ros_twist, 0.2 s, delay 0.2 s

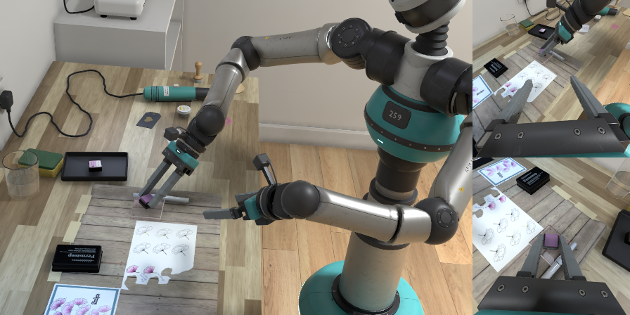R 512 -334 38, 70 -9 -70, -12 -99 0, 32. L 478 -120 131, 0 -82 -58, -100 0 -1, 80. Camera 1252 624 983, -60 -57 -56, -72 69 8

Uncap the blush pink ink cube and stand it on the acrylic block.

right_twist: {linear: {x: 0.001, y: 0.001, z: -0.004}, angular: {x: 0.00, y: 0.00, z: 0.00}}
right_gripper: {position: 0.000}
left_twist: {linear: {x: 0.000, y: 0.000, z: 0.000}, angular: {x: 0.00, y: 0.00, z: 0.00}}
left_gripper: {position: 0.080}
